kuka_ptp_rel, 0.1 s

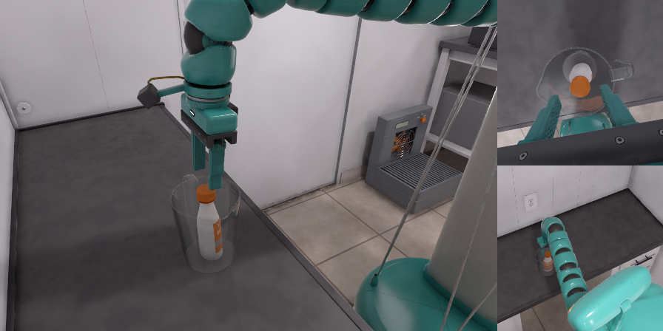R joints -54 31 33 2 -3 -31 -13, 753 -134 925, 9 0 -100, 0 -100 0, 57. Torso joints 654. Camera 925 317 1234, -41 -74 -53, -87 49 -1

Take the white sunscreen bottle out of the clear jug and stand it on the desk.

PTP_REL {A1 0.65, A2 -0.06, A3 -0.38, A4 -0.29, A5 0.16, A6 0.39, A7 0.20}
